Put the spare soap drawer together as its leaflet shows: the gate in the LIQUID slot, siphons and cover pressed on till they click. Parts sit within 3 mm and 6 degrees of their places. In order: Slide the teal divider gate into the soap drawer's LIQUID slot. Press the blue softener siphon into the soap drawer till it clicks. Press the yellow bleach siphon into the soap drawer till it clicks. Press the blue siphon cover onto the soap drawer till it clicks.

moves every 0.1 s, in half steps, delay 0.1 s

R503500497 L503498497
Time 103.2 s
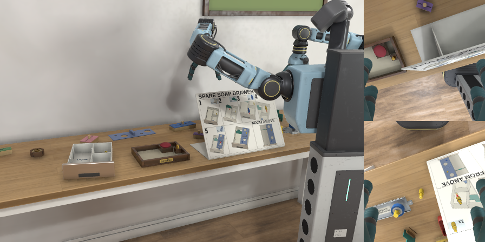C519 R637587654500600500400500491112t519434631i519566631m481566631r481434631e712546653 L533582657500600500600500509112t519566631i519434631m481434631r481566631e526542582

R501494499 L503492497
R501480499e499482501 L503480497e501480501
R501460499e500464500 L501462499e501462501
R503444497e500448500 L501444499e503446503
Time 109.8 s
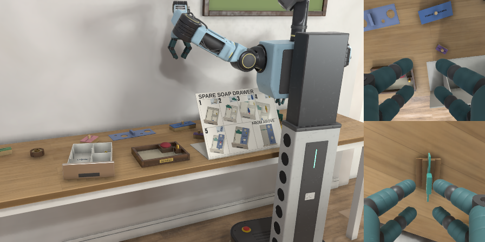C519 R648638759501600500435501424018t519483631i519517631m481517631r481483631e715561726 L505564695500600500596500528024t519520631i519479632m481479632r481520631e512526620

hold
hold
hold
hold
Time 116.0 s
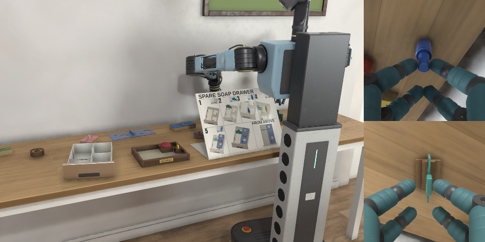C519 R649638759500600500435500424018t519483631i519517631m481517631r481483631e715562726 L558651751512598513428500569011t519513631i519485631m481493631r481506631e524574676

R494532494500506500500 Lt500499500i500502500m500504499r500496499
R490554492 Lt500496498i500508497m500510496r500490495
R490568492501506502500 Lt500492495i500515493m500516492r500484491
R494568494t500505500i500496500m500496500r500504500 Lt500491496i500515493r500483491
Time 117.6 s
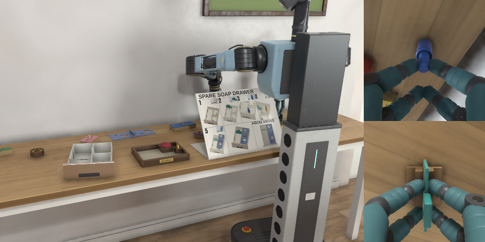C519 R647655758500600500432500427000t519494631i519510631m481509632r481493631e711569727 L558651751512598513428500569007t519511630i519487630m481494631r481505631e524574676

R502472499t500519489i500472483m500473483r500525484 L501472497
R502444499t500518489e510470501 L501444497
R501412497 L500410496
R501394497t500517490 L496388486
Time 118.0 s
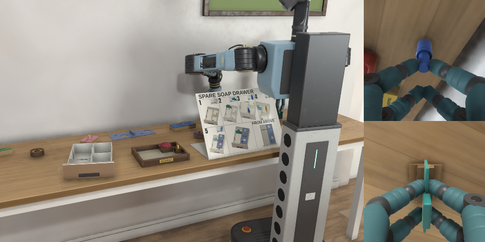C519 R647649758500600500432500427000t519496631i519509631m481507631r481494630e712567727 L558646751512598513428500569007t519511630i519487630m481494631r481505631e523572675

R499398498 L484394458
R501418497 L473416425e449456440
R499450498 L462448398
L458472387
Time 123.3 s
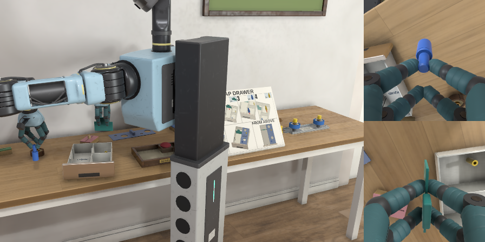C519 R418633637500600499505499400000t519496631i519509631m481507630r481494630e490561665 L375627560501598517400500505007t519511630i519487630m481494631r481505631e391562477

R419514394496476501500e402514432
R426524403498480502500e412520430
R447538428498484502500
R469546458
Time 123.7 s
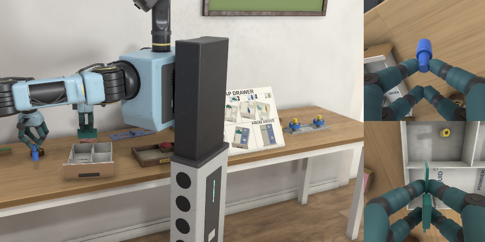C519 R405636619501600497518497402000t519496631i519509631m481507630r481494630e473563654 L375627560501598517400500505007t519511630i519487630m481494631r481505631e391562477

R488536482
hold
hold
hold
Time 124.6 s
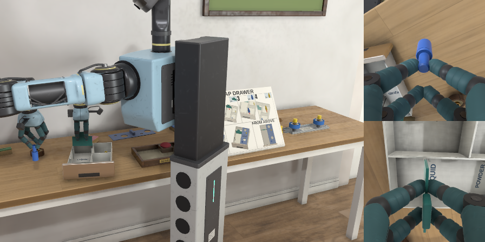C519 R402642615498600496521497402000t519496631i519509631m481507630r481494630e469567650 L375627560501598518400500505007t519511630i519487630m481494631r481505631e391562477

R502512498
R502514500
R502512500t500515492i500472482m500473482
R504508501
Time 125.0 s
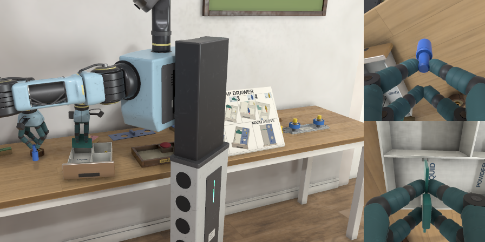C519 R402644614495600496520497402000t519496631i519509631m481507630r481494630e470568650 L375627560501598518400500505007t519511630i519487630m481494631r481505631e391562477

R506506501
R504506501500500498500
R502510500501500496500
R498512500501500494500
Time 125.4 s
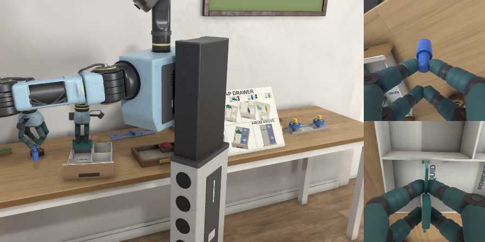C519 R402645614496600496520497402000t519495631i519508631m481507630r481494630e470569650 L375627560501598518400500505007t519511630i519487630m481494631r481505631e391562477

R498512500501500492500
R500512498
R502512500
R502514500
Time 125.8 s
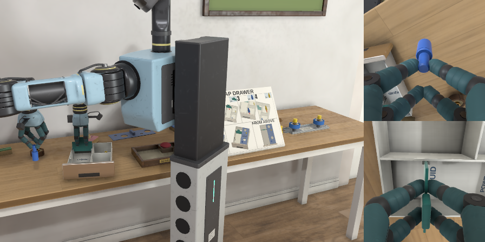C519 R401648614500600496520496402000t519495631i519508631m481507630r481494630e468570648 L375627560501598518400500505007t519511630i519487630m481494631r481505631e391562477

R502514500
R502514500
R502514500
R502514500
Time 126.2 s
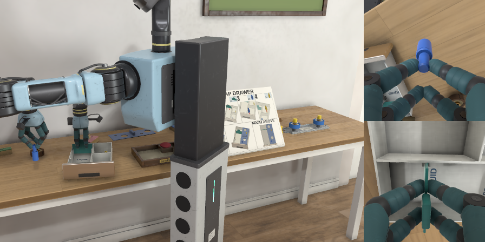C519 R401651614500600496520496402000t519495631i519508631m481507630r481494630e468572647 L375627560501598518400500505007t519511630i519487630m481494631r481505631e391562477

R502512500
R502512500 Lt500492498i500516493
R502512500
R502514500
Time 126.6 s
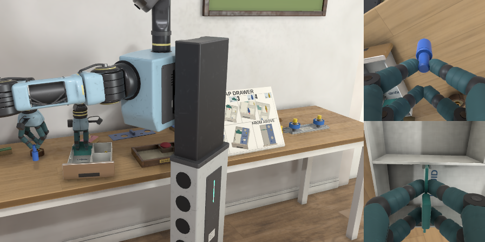C519 R401653614500600496520496402000t519495631i519508631m481507630r481494630e468573646 L375627560501598518400500505007t519511631i519488630m481494631r481505631e391562477

R502514500
R502514500 Lt500491496
R504512501
R504510501
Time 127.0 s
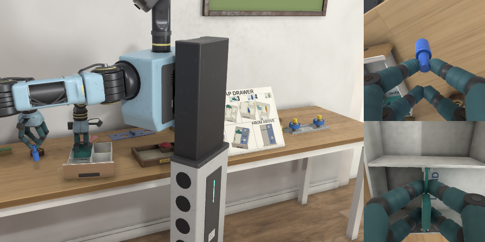C519 R401656614500600496520497402000t519495631i519508631m481507630r481494630e467575646 L375627560501598518400500505007t519512631i519488630m481494631r481505631e391562477

hold
R502498500
hold
hold
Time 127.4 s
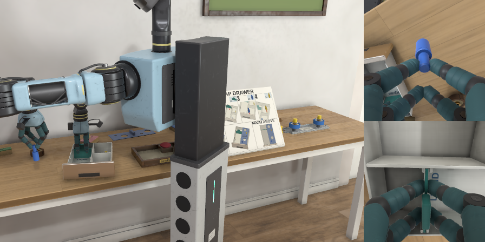C519 R401656614500600497520497402000t519495631i519508630m481507630r481494630e467575645 L375627560501598518400500505007t519512631i519488630m481494631r481505631e391562477

hold
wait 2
R502500498t500511495i500480489m500480489r500518490
Rt500503499i500494498m500494498r500506498
Rt500499500i500501500m500501500r500499500
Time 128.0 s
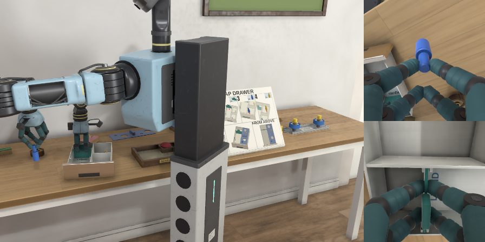C519 R401656614500600496520497402000t519495631i519508630m481507630r481494630e467575646 L375627560501598518400500505007t519512631i519488630m481494631r481505631e391562477

Rt500497500i500503500m500503500r500497500
Rt500494500i500505500m500505500r500495500 Li500514494
Rt500489500i500510500m500510500r500490500
Ri500508500m500508500r500492500
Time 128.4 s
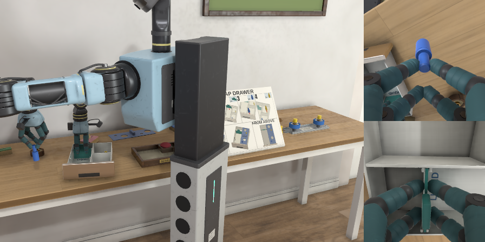C519 R401656614500600496520497402003t519492631i519511631m481510631r481491631e467575645 L375627560501598518400500505007t519512631i519488630m481494631r481505631e391562477

Rt500495500i500503500m500504500r500495500
hold
hold
hold
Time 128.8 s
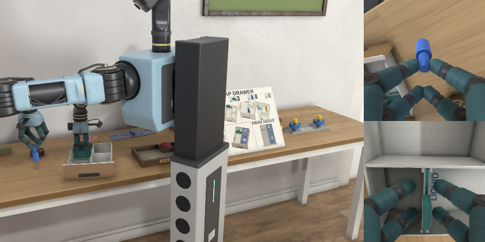C519 R401656614500600496520497402018t519483631i519517631m481517631r481484631e467575645 L375627560501598518400500505007t519512631i519488630m481494631r481505631e391562477

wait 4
R504498503
hold
hold
hold
R502474500t500497500i500503500m500503500r500496500 L521500509500508500500
R506448503 L542500518500518500500
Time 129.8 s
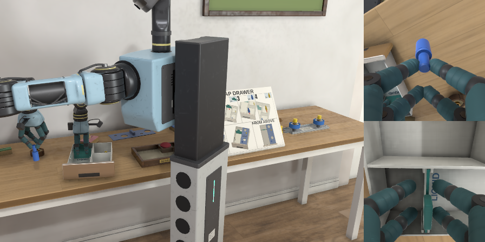C519 R401656614500600496520497402017t519483631i519517631m481517631r481484631e468575646 L375627560501598518400500505007t519512631i519488630m481494631r481505631e391562477

R514420518t500497500m500503500 L567500529500528500500
R529412542500502502500 L584502537498536500500
R545430571499504506500 L595502543498540500500
R560456595499506508500e578472569 L599504545498544498500
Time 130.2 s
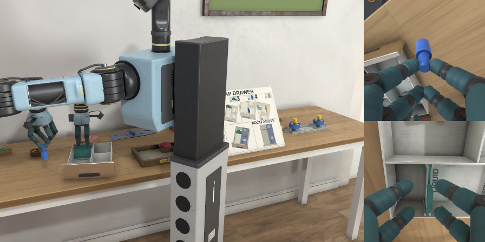C519 R403645617499600497520497402023t519480631i519519631m481520631r481480631e471570651 L384627564503598517402500519007t519512631i519488630m481494631r481505631e390563480

R566476608499506508500e590478566 L601502546500544498500
R570486612499506508500e595484559 L601502544500544498500
R572488612499506508500e600488552 L601504544500544500500
R572490612499506508500e605488544 L599504543498544500500
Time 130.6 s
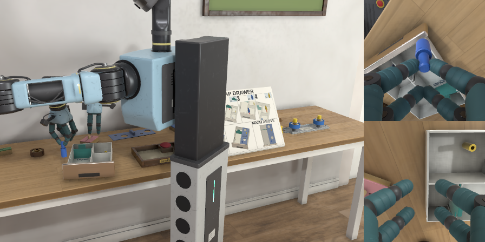C519 R413639634494600496517497401023t519480631i519520631m481520631r481480631e486565663 L400628572508599515410501544007t519512631i519488630m481494631r481505631e388564489

R572490612499508508500 L599504543498544498500
R570490612499508508500 L597506541498542498500
R568490608499506508500 L592518538500540498500e503508583
R565490603499506508500 L582532535500536500500e508514580
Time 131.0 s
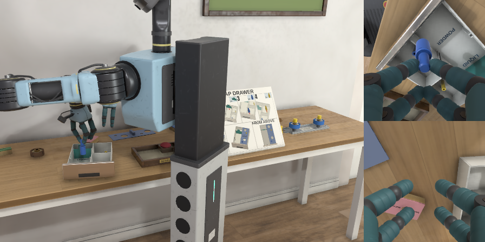C519 R426637656488599495512497401023t519480631i519520631m481520631r481480631e508563671 L419629581512599510426502568007t519512631i519488630m481494631r481505631e386566506

R555490586499506506500 L557544524500526500500
R544492566501504504500 L533548512t500490496
R525494538502502502500 L512534502
hold
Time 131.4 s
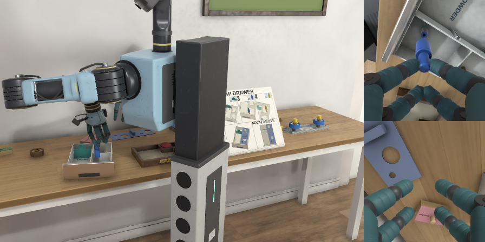C519 R434636670484599495510496401023t519480631i519520631m481520631r481480631e517563671 L428635585513599508437502577007t519512631i519488630m481494631r481505631e387569513

hold
L500500498
R500500498
hold
L499502496502500500500
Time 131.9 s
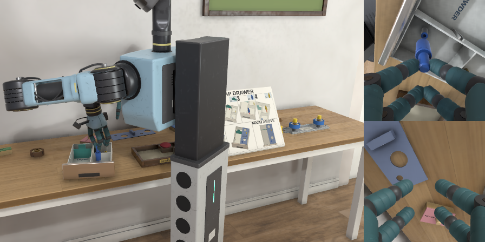C519 R435636672484599495509497400023t519480631i519520631m481520631r481480631e519563671 L429638585513599508437502578007t519512631i519488630m481494631r481505631e387570514

L497504494504500503500
L495508491506500503500
L495510491507500505500
L495510491507500505500
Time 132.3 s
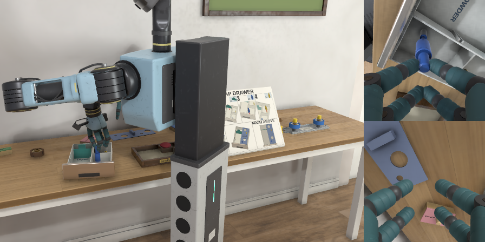C519 R435636672484599495509497400023t519480631i519520631m481520631r481480631e519563671 L428639585512599511437500578007t519512631i519488630m481494631r481505631e387570512

L497512492
L499512494
L501514496
L502514498
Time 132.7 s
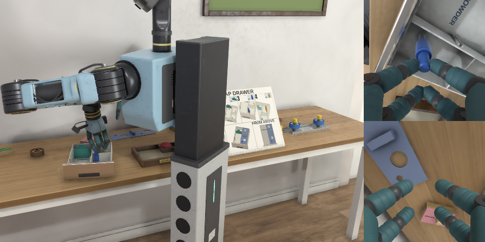C519 R435636672484599495509497400023t519480631i519520631m481520631r481480631e519563671 L428641584510599513437496577007t519512631i519488630m481494631r481505631e387571510

L502514498
L500512498
L500512498
L500512498
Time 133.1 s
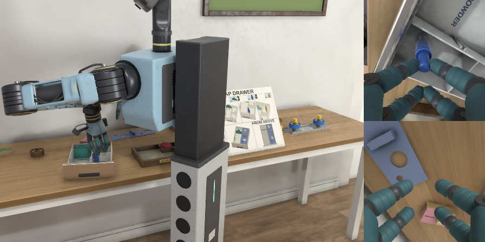C519 R435636672484599495509497400023t519480631i519520631m481520631r481480631e519563671 L428643584510599513437496577007t519512631i519488630m481494631r481505631e388572510

L502510498
hold
hold
hold
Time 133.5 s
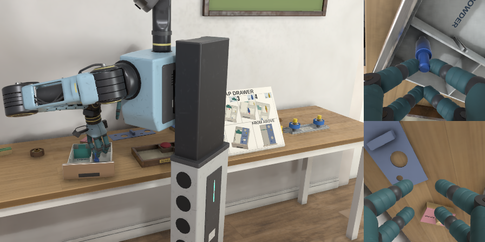C519 R435636672484599495509497400023t519480631i519520631m481520631r481480631e519563671 L428645584510599513437496577007t519512631i519488630m481494631r481505631e388573511

L500508498
L500518498
L500526498
L500524498t500492497i500510496m500512494r500487494
L500516498t500497499i500503499m500504498r500496498
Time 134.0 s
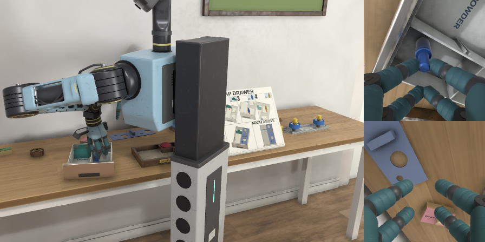C519 R435636672484599495509497400023t519480631i519520631m481520631r481480631e519563671 L428647584511599513437497578007t519512631i519488630m481494631r481505631e388574511

Lt500501500i500499500m500499500r500501500
Lt500503500i500497500m500497500r500503500
Lt500505500i500496500m500495500r500505500
Lt500506500i500494500m500491500r500510500
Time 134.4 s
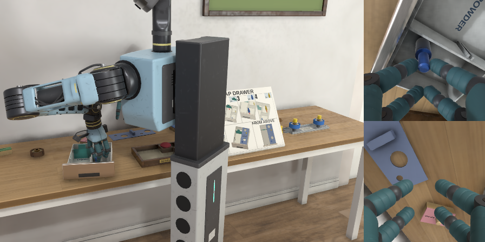C519 R435636672484599495509497400023t519480631i519520631m481520631r481480631e519563671 L428650584510599513437497577011t519513631i519486631m481492631r481507631e388575511

Lt500503500i500496500
Li500500501
L500496498t500499500i500502500
L501482496498502498500
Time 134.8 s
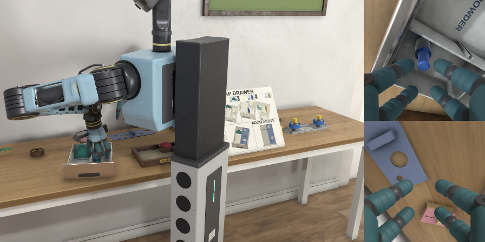C519 R435636672484599495509497400023t519480631i519520631m481520631r481480631e519563671 L428650584510599513437496577020t519518631i519481631m481484631r481515631e388575511

L499468496496502497500t500495500i500505500m500505500r500494500
L501470496494502497500r500494500
Lt500495500i500504500m500505500
Lt500495500i500505500m500506500r500494500
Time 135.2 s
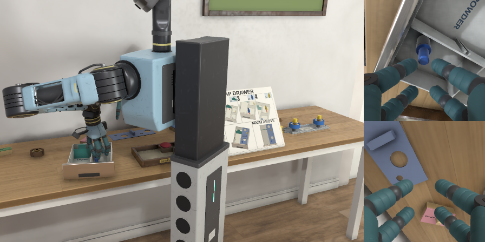C519 R435636672484599495509497400023t519480631i519520631m481520631r481480631e519563671 L428646584512599511438499578012t519514631i519485631m481486631r481513631e388574511

Lt500495500i500505500m500505500r500494500
Lt500495500i500505500m500505500r500494500
L500500498t500495500i500505500m500505500
Lt500496500i500505500
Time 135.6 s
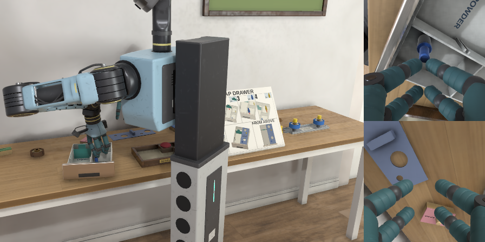C519 R435636672484599495509497400023t519480631i519520631m481520631r481480631e519563671 L428645584512599510438500578001t519508631i519491631m481492631r481507631e388573511

Lt500499499i500502499m500504498r500496498
L500510498t500495498i500508497m500510496r500490496
L500520498t500496498i500506497m500507497r500492497
L500526498
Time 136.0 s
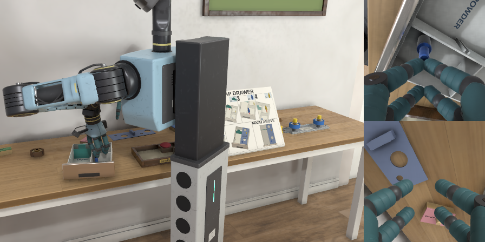C519 R435636672484599495509497400023t519480631i519520631m481520631r481480631e519563671 L428646584512599510438500578000t519506631i519493631m481493631r481506632e388574511

L500528498t500495498i500507497m500509496r500490496
L498528498t500492496i500513494m500515492r500484492
L498524498t500490496i500516493m500517491r500482491
L499510496t500495498i500511496m500511494r500489494
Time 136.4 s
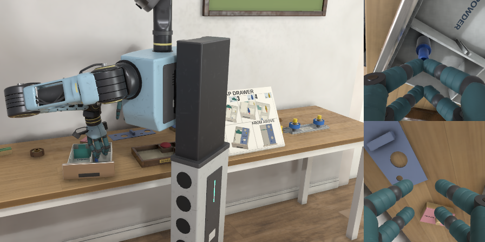C519 R436635672483599495509497400023t519480631i519520631m481520631r481480631e518562671 L428647584511599510438499578000t518505630i519493630m481494631r481505632e388574512

L499496496t500503500i500500499m500500498r500501498
L501494496503500496500t500509501i500493501m500492499r500509499
Lt500510501i500491501m500492500r500510500
Lt500507501
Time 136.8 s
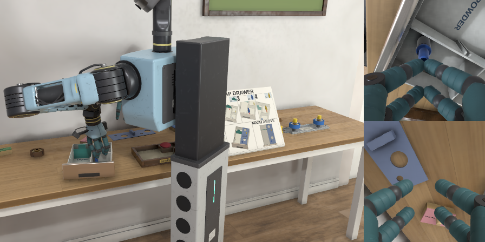C519 R435636672484599495509497401023t519480631i519520631m481520631r481480631e518563671 L427647584512599510438500578000t518508630i519492630m481492630r481507631e388574512

Li500496501
hold
Lm500499500
L495488495
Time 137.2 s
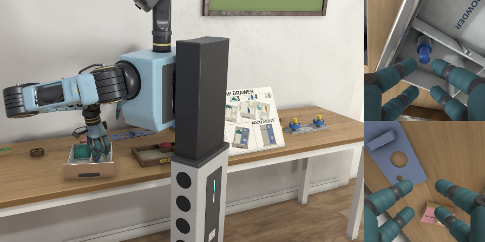C519 R435636672484599495509497400023t519480631i519520631m481520631r481480631e519563671 L428646584512599511438499578014t518515631i519485631m481486631r481515631e388574511

L487470490e494478487
L469458478
L443456460
L419462445
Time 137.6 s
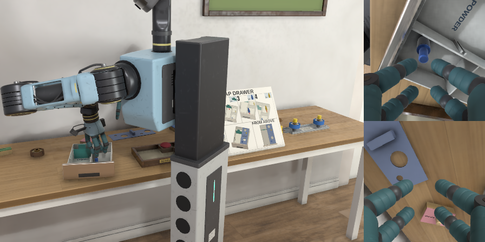C519 R435636672484599495509497401023t519480631i519520631m481520631r481480631e519563671 L425642582512599511438499578014t518515631i519484631m481485631r481515631e387571509

L406470435
L400474432
L400476432
L400476432
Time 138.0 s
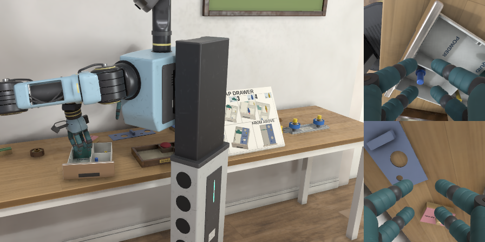C519 R435636672484599495509497400023t519480631i519520631m481520631r481480631e519563671 L411637572513599511438499578014t518515631i519484631m481485631r481515631e387567493

L400476430
L402478433
L406478435
L415480442e515486460
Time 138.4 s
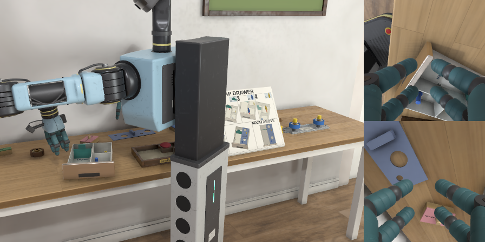C519 R435636672484599495509497400023t519480631i519520631m481520631r481480631e519563671 L391632559513599511438499578014t518515631i519484631m481485631r481515631e391563477

L432484453e512488471
L454488468e506490487
hold
hold
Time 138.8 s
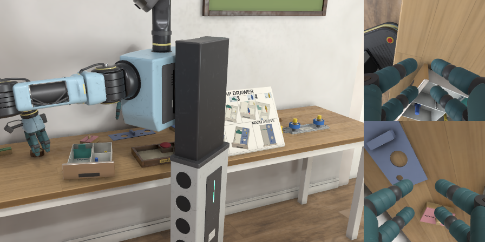C519 R435636672484599495509497400023t519480631i519520631m481520631r481480631e519563671 L381630552513599511438499578014t518515631i519484631m481485631r481515631e393562473

hold
hold
hold
B500497495
B501492487
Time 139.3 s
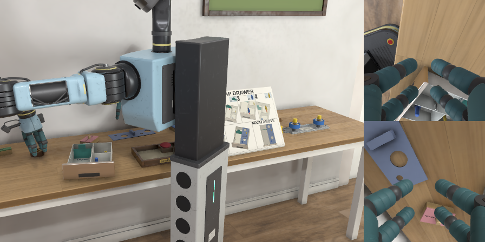C519 R435636672484599495509497400023t519480631i519520631m481520631r481480631e519563672 L379629551513599511438500578014t518515631i519484631m481485631r481515631e393561474

L502498500 B501485477
B501479468
B501473459
B501468451
